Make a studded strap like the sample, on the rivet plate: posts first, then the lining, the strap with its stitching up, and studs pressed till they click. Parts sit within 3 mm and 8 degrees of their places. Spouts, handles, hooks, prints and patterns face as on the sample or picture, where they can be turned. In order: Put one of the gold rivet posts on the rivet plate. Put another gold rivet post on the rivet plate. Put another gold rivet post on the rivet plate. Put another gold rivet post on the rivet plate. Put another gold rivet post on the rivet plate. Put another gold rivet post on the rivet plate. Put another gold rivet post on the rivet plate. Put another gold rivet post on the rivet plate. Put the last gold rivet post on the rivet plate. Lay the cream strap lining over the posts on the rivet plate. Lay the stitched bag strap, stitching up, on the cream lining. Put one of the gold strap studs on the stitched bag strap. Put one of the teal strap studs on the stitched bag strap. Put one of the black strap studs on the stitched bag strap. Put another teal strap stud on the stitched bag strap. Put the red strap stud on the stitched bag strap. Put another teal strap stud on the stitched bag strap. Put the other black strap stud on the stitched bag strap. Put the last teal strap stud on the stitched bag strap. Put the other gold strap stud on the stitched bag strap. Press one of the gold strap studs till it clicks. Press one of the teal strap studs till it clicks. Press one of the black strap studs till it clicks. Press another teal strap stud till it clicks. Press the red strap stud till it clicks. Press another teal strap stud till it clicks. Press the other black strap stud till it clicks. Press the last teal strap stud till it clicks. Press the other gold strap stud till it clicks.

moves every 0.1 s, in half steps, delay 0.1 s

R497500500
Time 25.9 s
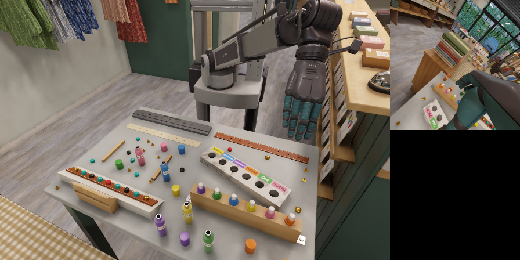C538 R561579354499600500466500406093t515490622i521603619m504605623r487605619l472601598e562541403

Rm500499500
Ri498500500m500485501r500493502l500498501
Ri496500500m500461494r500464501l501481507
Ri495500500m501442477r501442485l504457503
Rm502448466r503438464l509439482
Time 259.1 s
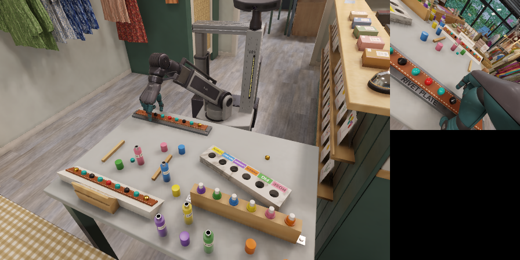C538 R450637455500600500457500410050t518501622i515596620m506536587r491532579l482532570e472604494

hold
Rt498498500
R499498499t499502500i501499501
R499482499t499506500i500495502
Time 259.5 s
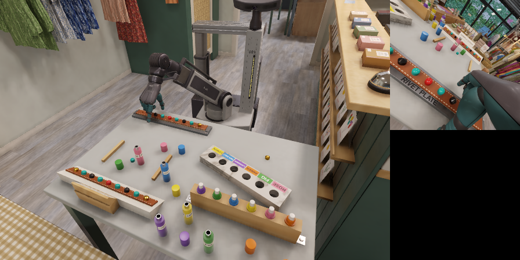C538 R450637455500600500457500410064t516490622i515604618m506536587r491532579l482532570e472604494

R498464496t500509500i500492503
R496452483t500510500i500490503
R493450464500498500500t500511499i500490502
R486466433500492500500t500511500i500490502
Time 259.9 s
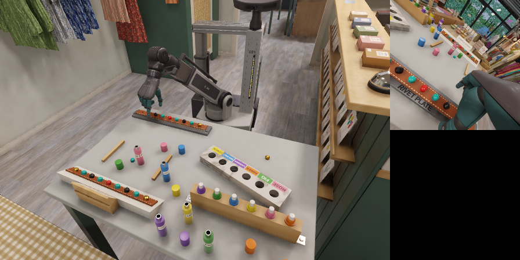C538 R449629453500600500457500410050t515500622i516594621m506536587r491532579l482532570e471598493

R481488407500486500500t499511500i499490501
R478502393500484500500t500509500i500492501
R478506393499484499500i500491500
R478508393497482500500t500504500i500491500
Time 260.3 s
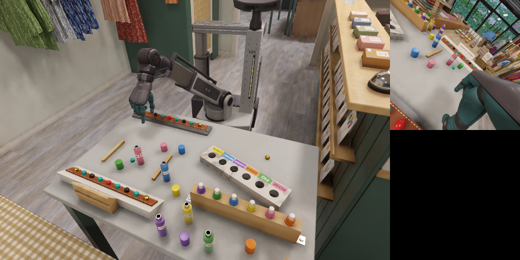C538 R445626433500600501467501406031t515513622i515583623m506536587r491532579l482532570e465592477

R477510392497482500500t500504500i500489500
R477510392499482501500t500505500i500489500
R478510396499482501500t500507500i500491500
R481510402497484500500t500507500i500496500
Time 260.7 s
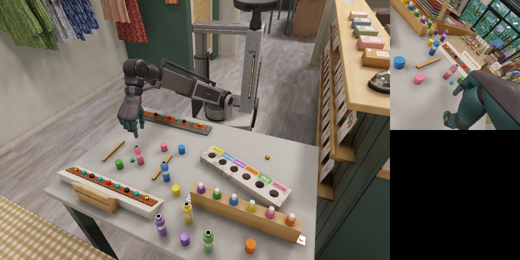C538 R440627410500600501480501402020t515518622i515570623m506536587r491532579l482532570e456592456

R482510410499486499500t500507500i500497500
R485512427499490499500t500503500
R488516445497492500500t500504500i500499500
R492518471t500502500i500498500
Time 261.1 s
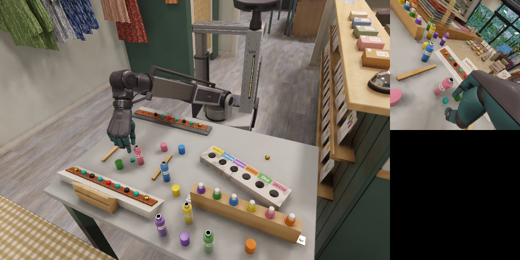C538 R437630393501600501489501401011t515525622i515566623m506536587r491532579l482532570e449593438

R497520489t500505498i500494499m500499497r500499497l501500499
R500512500500500500500t500502500i499500500m500501500r500500499l500500501
Rt500502500i500502500m500501500
hold
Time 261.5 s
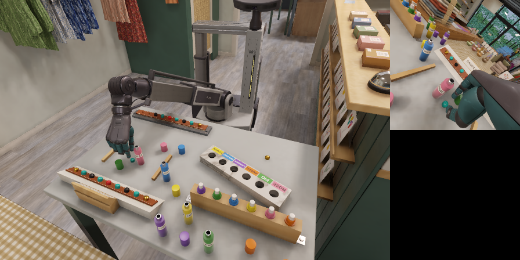C538 R436633390500600500491500400006t515529621i516564622m506536586r491531578l482532569e448596435

Rm500500501
hold
Ri500498500
hold
Ri500501500
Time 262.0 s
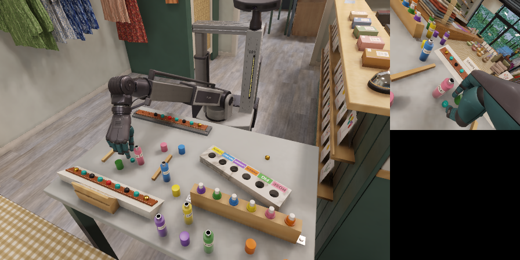C538 R436633390500600500491500400007t515529622i515566623m506537587r491532578l482532570e448596436

Ri500501500
hold
hold
hold
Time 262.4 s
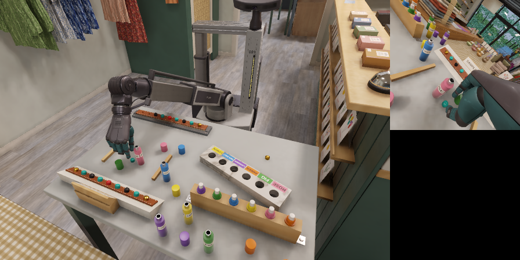C538 R436633390500600500491500400007t515529622i515566623m506536587r491532578l482532570e448596436

hold
R500512497
R503524497
R503530497
R503530497
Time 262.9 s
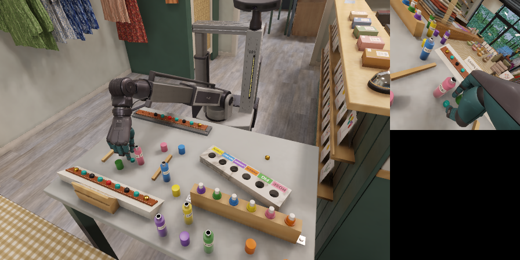C538 R436635390500600500491500400007t515529622i515566623m506536587r491532578l482532570e448598435

R500524497
R499514499
R500506500
R500504500
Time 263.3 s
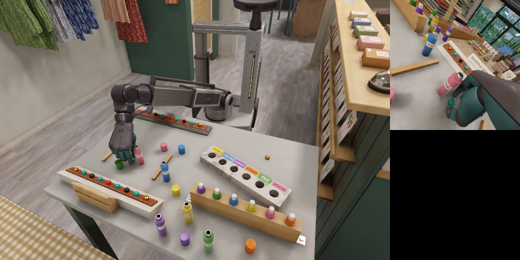C538 R436640390500600500491500400007t515529622i515566623m506536587r491532578l482532570e449602435

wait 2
Rt500503500
Rt500504500i500499500
hold
Rt500505500
Ri500498500
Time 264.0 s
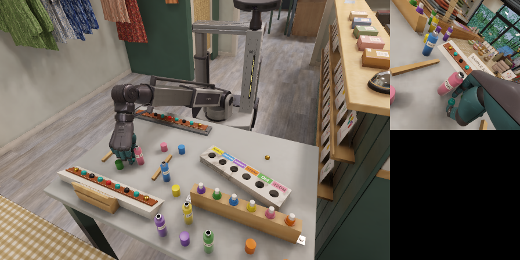C538 R437640390500600500491500400005t515531622i515565623m506536587r491532578l482532570e449602435

Rt500505500i500498500
Rt500505500i500497500
Rt500505500i501496499
Rt500506499i501495499
Rt500504498i500497499m500500499l501500500
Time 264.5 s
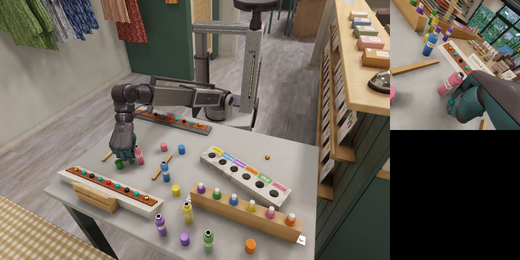C538 R437640390500600500491500400000t515534623i516563622m506536587r491532578l482532570e449602435

Rt500506497i500496499m500498496r500499496l501500497
Rl502499496
Rt501506498m500498496r500499496
Rm500498496r500499496l501500497
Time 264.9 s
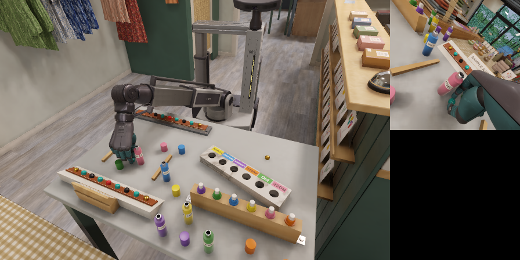C538 R437640390500600500491501400000t515535622i516562622m506535584r491531576l482532568e449602435

hold
Rm500499496r500499496l501500498
Rr500499496l501500498
R499494499
R499478499m500500498r500500497
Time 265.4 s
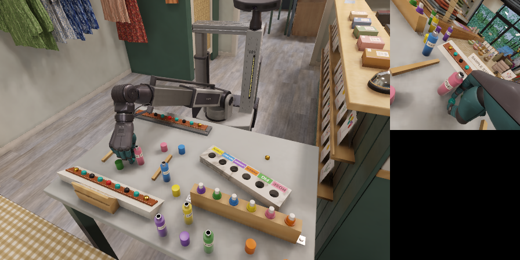C538 R437640390500600500491500400000t515535622i516562622m506533579r491530572l483531563e449602435

R499460504t500504499
R496448516m500500499
R495452538500502500500l500500501
R492468568500508500500t501505499m500500501r500500499
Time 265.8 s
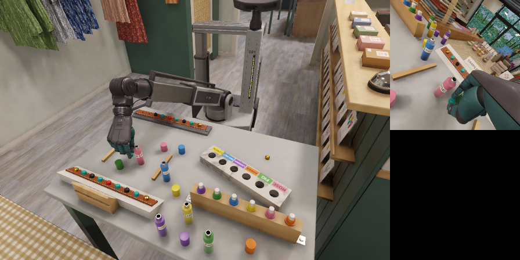C538 R436633391500600500491500400000t515535622i516562622m506533577r492530570l483531562e448596437

R491484590500512500500
R490494597500514500500
R492500598500516500500
R498500601500516500500
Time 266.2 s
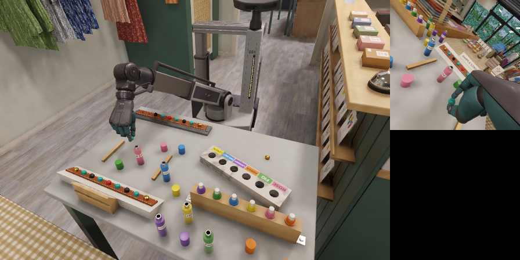C538 R435628409500600499483499402000t515535622i516562622m506534578r492530570l482531562e450592453

R503502600503514500500
R506502597503514500500
R507500599503516500500m500500499l501500501
R513500598503516500500
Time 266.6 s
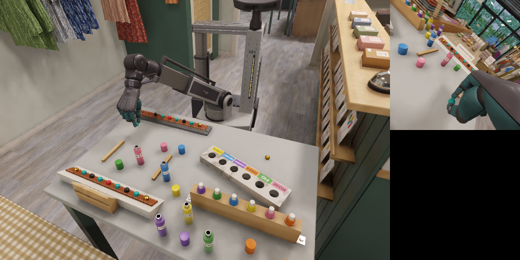C538 R436628431500600499471499404000t515535622i516562622m506534578r492530570l482531562e454594473

R513502593501514499500r500500498
R510502582501512499500l501500500
R507504569503510500500
R505510554503508500500
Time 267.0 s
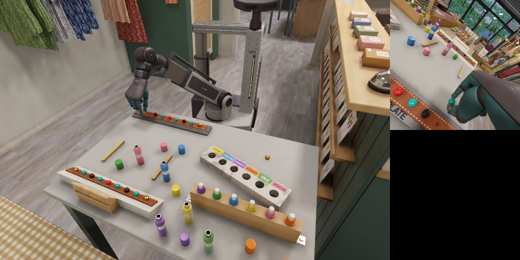C538 R438628451500600499461499408000t515535622i516562622m506534578r492530570l483531562e460595491

R503514532
R502518513
R500514503
R499506499
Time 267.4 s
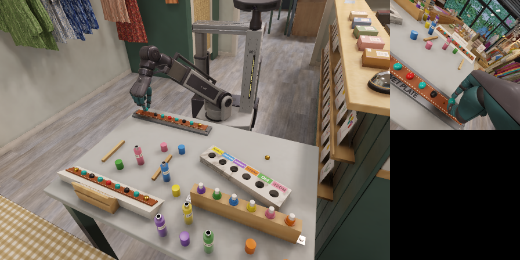C538 R440631460500600500458500409000t515535622i516562622m506534578r492530570l483531562e463598497

hold
R499502499500502500500r499500500l501501502
R499502499
hold
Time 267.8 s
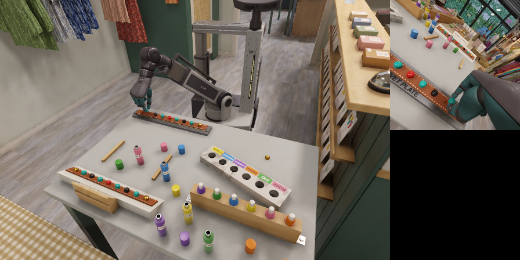C538 R440632460500600500457500410000t515535622i516562622m506534578r492530570l483531562e463599498

hold
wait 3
R506502497
R511506497
R510508495
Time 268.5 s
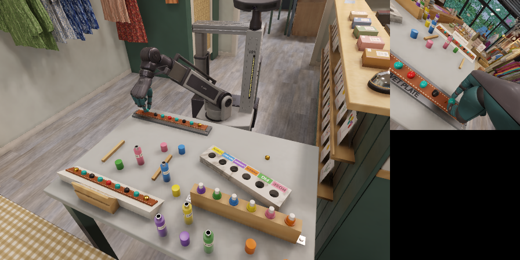C538 R440632460500600500457500410000t515535622i516562622m506534578r491530571l483531563e463599497

R507506495
R504506496
R501506499
R499506499
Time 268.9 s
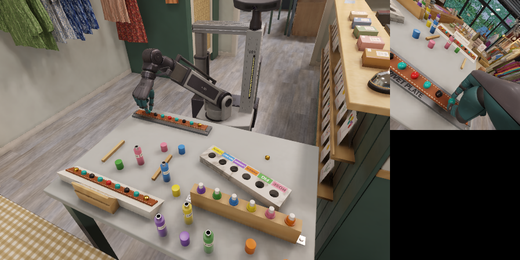C538 R442633459500600500457500410000t515535622i516562622m506534578r491530571l483531563e465601497

R499506499
R500506497
R500506497
R499504499
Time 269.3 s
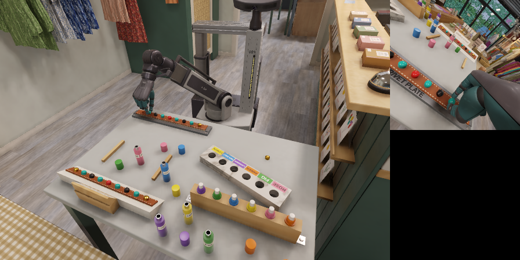C538 R442635459500600500457500410000t515535622i516562622m506534578r491530571l483531563e465602497

hold
R499502499
hold
Rt500504499i500497500r500500499
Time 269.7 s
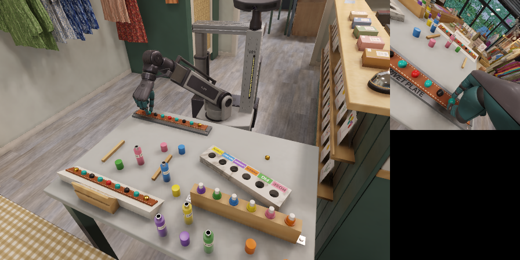C538 R442635459500600500457500410000t515535622i516562622m506534578r491530571l483531563e465602497

Rt500501500i500499500l500500501
Rt500499500i500500499r499500500l500500499
Ri500500499r499500500l501500500
Rt500499500i500501500r500500499l501500500
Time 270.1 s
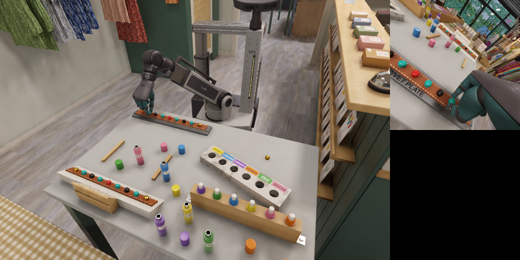C538 R442635459500600500457500410000t515534622i516563622m506534578r491530571l482531563e465602497

Rt500499500r501500500
Rt500497500i500503500
Rt500493500i500507500m500501503r500500502l500500502
Rt500491499i500509500m500502506r500501503l500501505
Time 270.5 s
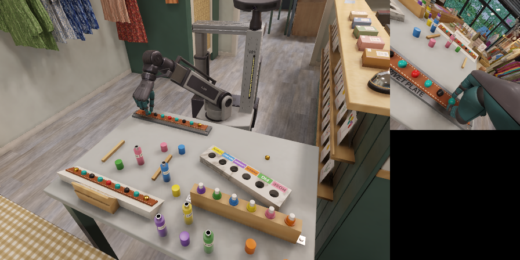C538 R442635459500600500457500410002t515532622i516565623m506534578r492530571l483531563e465602497

Rt500493500m500501506l500501506
Rt500496500m500501505r500501503l500501506
Ri499501500m500501503r500501503
Ri499499500m500501503
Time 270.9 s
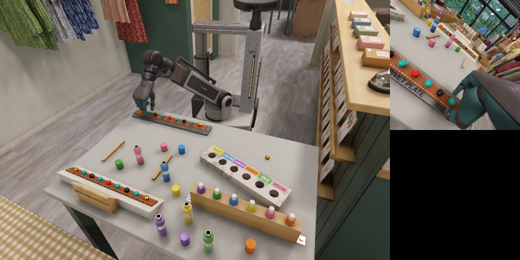C538 R442635459500600500457500410015t515524622i516573623m507535585r492531577l482532569e465602497

hold
R499498499i500498500
R499488499
R500476497
R500476497
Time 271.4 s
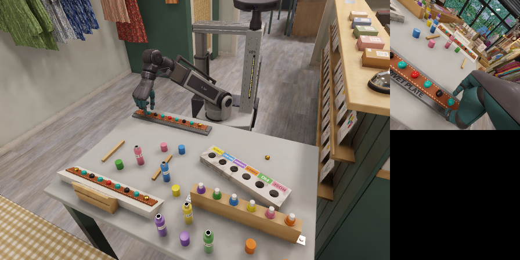C538 R442633459500600500457500410014t515524622i515571623m507536587r492532578l482532570e465601497

R499482499
hold
hold
hold
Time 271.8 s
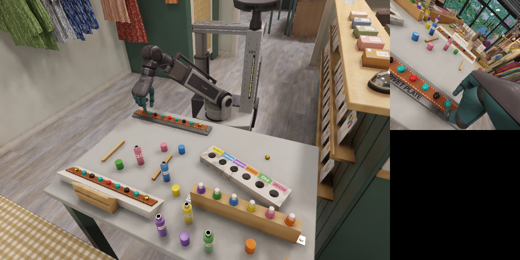C538 R442630459500600500457500410014t515524622i515571623m507536587r492532578l482532570e465598497

Rt500499500i500502500
Rt500492501i500510500
Rt500480502i500521499
Rt500471500i500527496
Rt500474499i500523496
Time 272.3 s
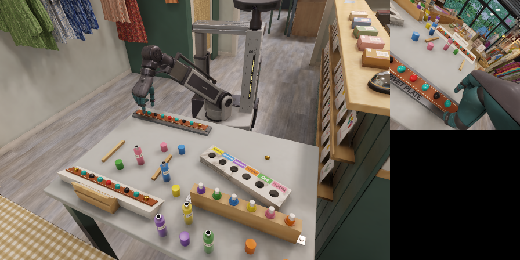C538 R442630459500600500457500410034t515512624i515585623m507536587r492532578l482532570e465598497

hold
hold
hold
hold
R515500489t500503500i500497501
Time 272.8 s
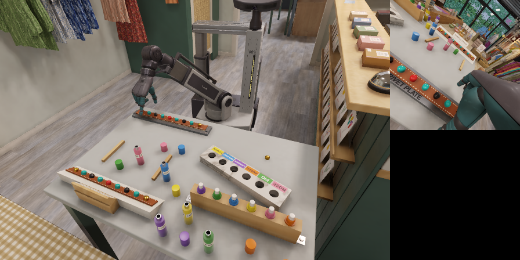C538 R442630459500600500457500410064t515490622i515603618m507536587r492532578l482532570e465598497

R533502479t500507500i500494502
R551502468t500510500i500491503
R563502460t500510500i500490503
R576502453t500508498i500490498
